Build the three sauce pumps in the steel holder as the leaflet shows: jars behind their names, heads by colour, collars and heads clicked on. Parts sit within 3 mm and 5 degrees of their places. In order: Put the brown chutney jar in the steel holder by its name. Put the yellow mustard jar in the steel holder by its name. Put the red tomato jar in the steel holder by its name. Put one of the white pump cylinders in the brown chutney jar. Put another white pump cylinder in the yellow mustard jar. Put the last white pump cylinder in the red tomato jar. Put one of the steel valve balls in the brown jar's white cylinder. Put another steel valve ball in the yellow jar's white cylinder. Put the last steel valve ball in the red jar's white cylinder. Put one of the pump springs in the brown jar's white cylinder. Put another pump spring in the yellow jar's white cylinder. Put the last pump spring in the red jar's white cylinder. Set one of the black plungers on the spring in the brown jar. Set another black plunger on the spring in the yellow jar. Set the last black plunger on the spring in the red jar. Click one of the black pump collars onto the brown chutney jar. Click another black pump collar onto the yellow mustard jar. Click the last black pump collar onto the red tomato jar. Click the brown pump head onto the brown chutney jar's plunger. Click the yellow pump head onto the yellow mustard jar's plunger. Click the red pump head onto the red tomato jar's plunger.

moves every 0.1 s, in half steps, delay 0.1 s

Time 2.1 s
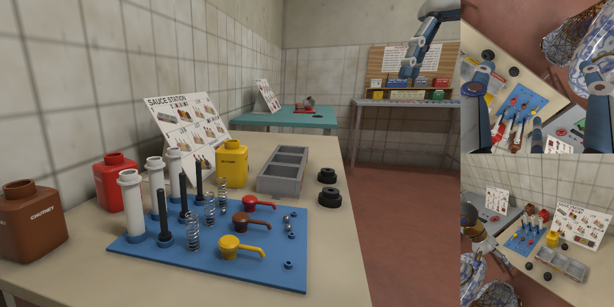C517 R599500372500600500481500402142t500418647i571541647m429541647e643434303

hold
R500494500
R500480500e500482500
R500464500e500464500
R500452500e500454500
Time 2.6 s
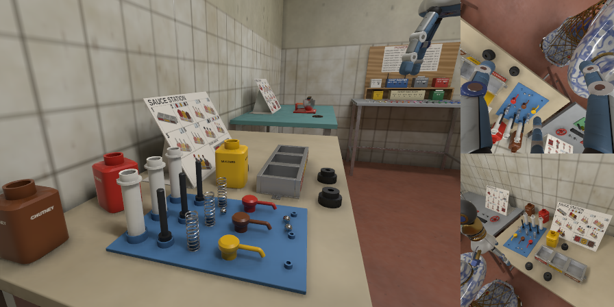C517 R599497372500600500481500402142t500418647i571541647m429541647e643433303

R500450500e500456500
R500456500e500456500
R500468500e498458501
hold
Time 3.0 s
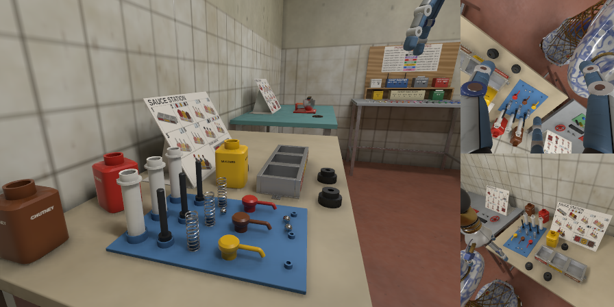C517 R599487372500600500481500402142t500418647i571541647m429541647e643423303

hold
hold
hold
hold
hold
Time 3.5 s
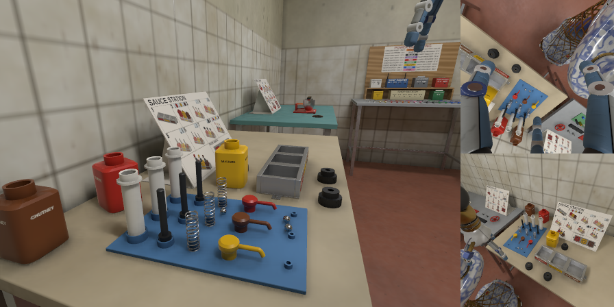C517 R599486372500600500481500402142t500418647i571541647m429541647e643420303

R494498501500502500500
R480496500502506499500
R462492500504514500500e482492504
R444488498506520499500e474490506
R426488493508526498500e463488506
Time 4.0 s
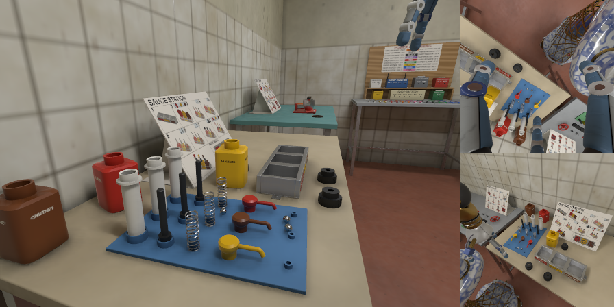C517 R595486372500600502476502403142t500418647i571541647m429541647e640419303

R407488487511532499500e453486504
R390488479511538504500e444486504
R376492468510542506500e437486503
R363500454511544508500e429488500
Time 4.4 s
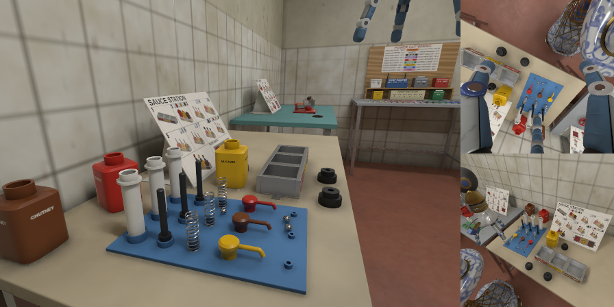C517 R576483370502600508455508411142t500418647i571541647m429541647e630416305

R354508439509546509500e423492497
R350516421508548512500
R352524402504550514500
R356534384501552515500
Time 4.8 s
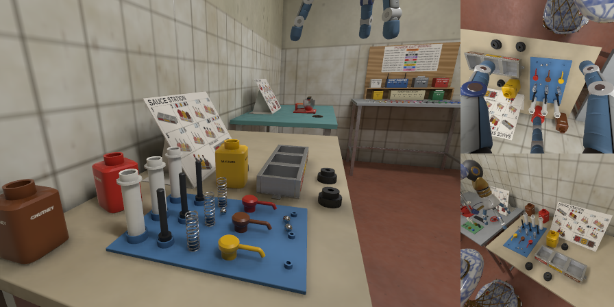C517 R546485358501599515428511432142t500418647i571541647m429541647e614414304

R366546371496552515500
R379554358493552514500
R397558349491550513500
R416562347490548511500
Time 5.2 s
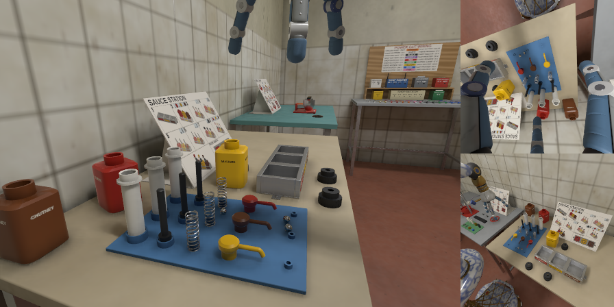C517 R518494331498599514407504464142t500418647i571541647m429541647e596416300

R435564349488546508500e440518471
R452562357486542504500e445518473
R467558370486540502500e454518473
R479552381487534502500e463518473
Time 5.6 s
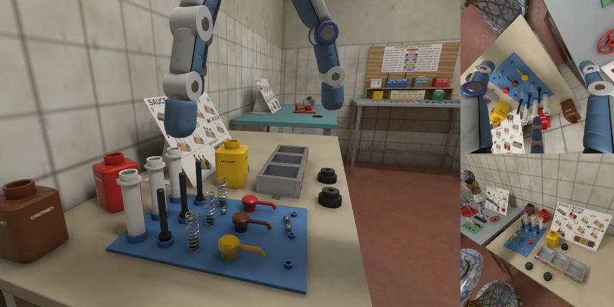C517 R503508300498600509400498498142t500418647i571541647m429541647e582420293

R488544400489528501500e470516479
R494534423491524500500e479512483
R498524445493518499500e486510489
R501514469496510500500
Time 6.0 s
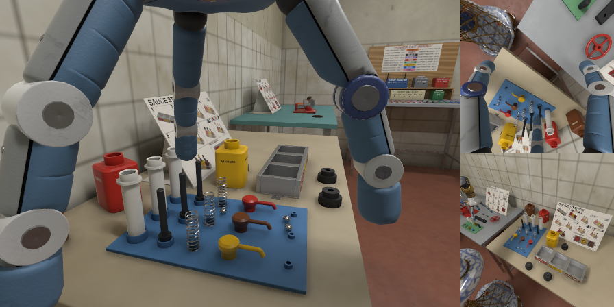C517 R500518278500600502402499520142t500418647i571541647m429541647e575423288

R501504488
R501500497
hold
hold
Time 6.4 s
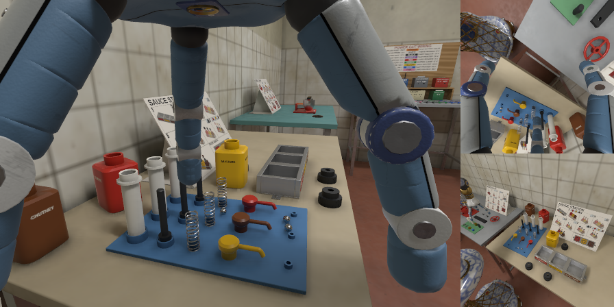C517 R500519274500600500403500525142t500418647i571541647m429541647e574424287

hold
B501493496
B502481488
B503467479
B503456471
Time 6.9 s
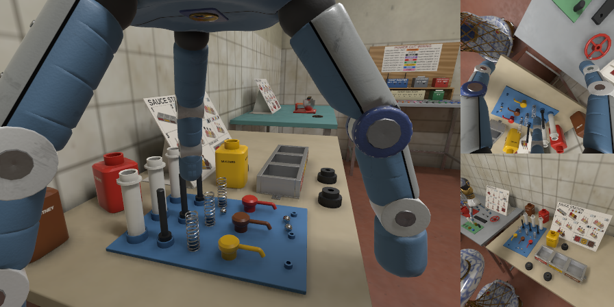C517 R499520279500600501403500526142t500418647i571541647m429541647e574424291

B504448466
B504445464
B504447466
B503454470
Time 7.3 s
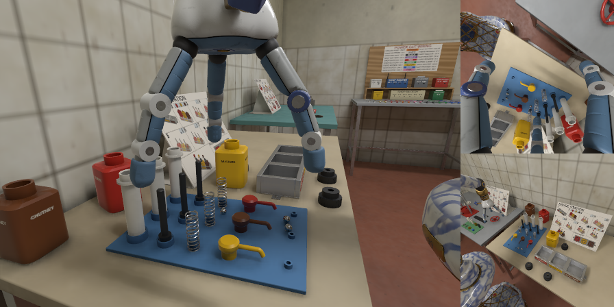C517 R501519312500600500406500535142t500418647i571541647m429541647e576424317

B503465477
B502478486
B502491495
B506498499
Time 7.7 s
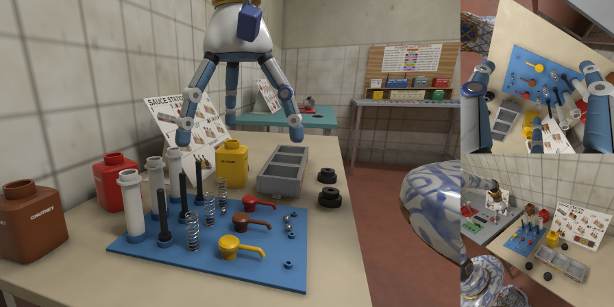C517 R504519336500600500409500541142t500418647i571541647m429541647e580424335

B514499500
B522498500
B528497500
B534497500
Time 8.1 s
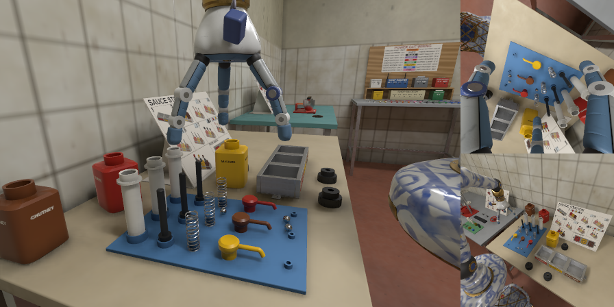C517 R500519339500600500409500541142t500418647i571541647m429541647e575424338

B539497499
B542497499
B543496500
B542496500
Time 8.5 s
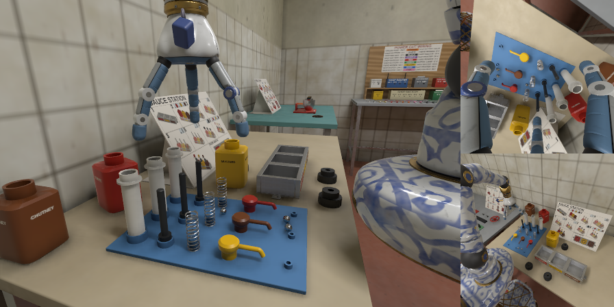C517 R485519346500600500409500542142t500418647i571541647m429541647e561424345

B540496499
B536497499
B530497500
B523498500
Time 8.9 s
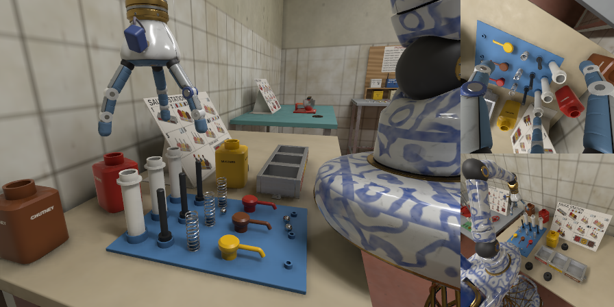C517 R470520353500600500409500542142t500418647i571541647m429541647e546424353

B516498500
B508499499
hold
hold
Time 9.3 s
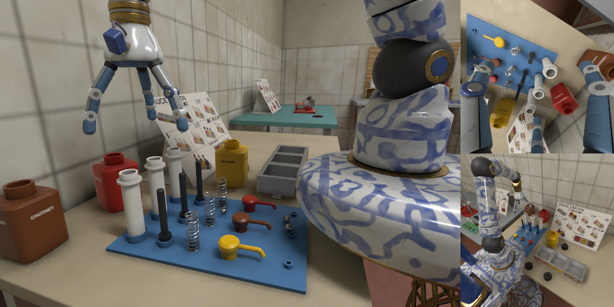C517 R464520357500600500409500542142t500418647i571541647m429541647e540424356

hold
hold
R498490501t500504500i496498500m504498500
R496482500500498500500t500510500i491495500m509495500
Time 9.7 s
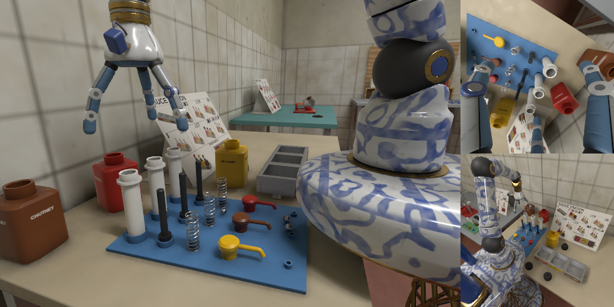C517 R464519357500600500409500542142t500418647i571541647m429541647e540424356

R479480499499496503500t500512500i490494500m510494500
R462484498500492504500t500510500i491495500m509495500
R445494497501488506500t500507500i491495500m509495500
R435504498501484506500t500505500i491495500m509495500
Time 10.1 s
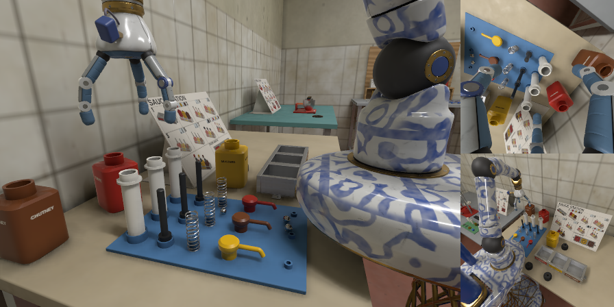C517 R460516357498600500408498539123t500431647i560535647m440535647e538425356

R428510497500484509500t500505500i491495500m509495500
R423516497501482511500t500506500i491495500m509495500
R423520497501482511500t500507500i491494500m509494500
R421522498501482511500t500508500i491494500m509494500
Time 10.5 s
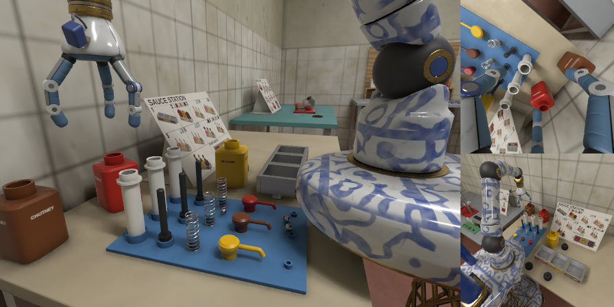C517 R445518356493600500404493528102t500438647i549529647m451529647e528432356

R420524496501482511500t500508500i490494500m510494500
R421526498502482510500t500508500i490494500m510494500
R423526497503484512500t500508500i495498500m505498500
R425528496502484513500t500508500i495498500m505497500
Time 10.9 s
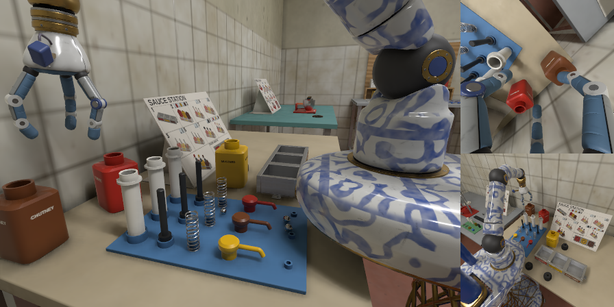C517 R428523356487599500402488515078t500447647i538522647m462522647e516442357

R429530496501484511500t500511500i497498500
R434532496502484510500t500504499i493496498m507496498
R441536497502486508500t500516496i478487492m522488492
R450536497502490508500t500504500i499500500m500501500
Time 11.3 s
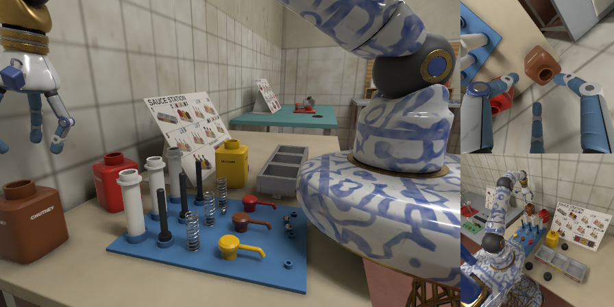C517 R413529355481598499402481503063t500458647i533519647m467519647e506456357

R464538499501492506500t500510498i493496498m507496498
R479536499t500496501i511506503m489506503
R491528500502498504500t500497501
R497520499
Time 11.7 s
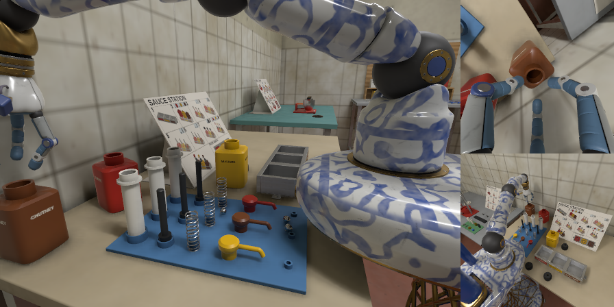C517 R406537355478598499402478497045t500467645i525514645m475515645e501467358

R500512500t500498501
hold
hold
hold
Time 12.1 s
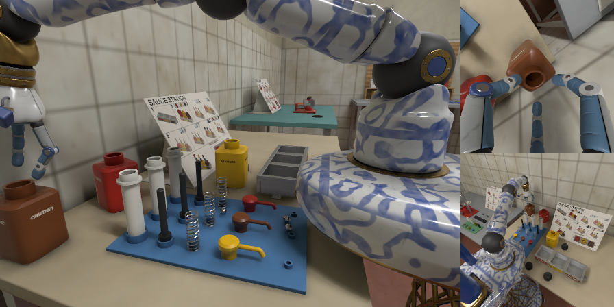C517 R405540355477597500403477497059t500462647i532518646m468519646e501468357

hold
R500514500
R500530500
R500536500
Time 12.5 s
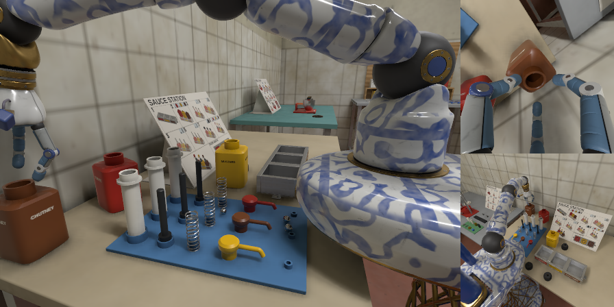C517 R405542355477597500403477497059t500462647i532518646m468519646e500468357

R500532500
R501518502
R500506500
hold
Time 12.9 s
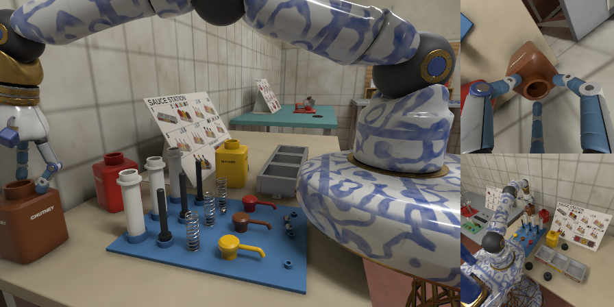C517 R405547355477597500403477497059t500462647i532518646m468519646e500470357

hold
Rt500503500i498499501m502499501
Rt500505500i496498501m504498501
Rt500505500i496498500m504498500
Rt500505500i495497500m505497500
Rt500505500i495497500m505497500
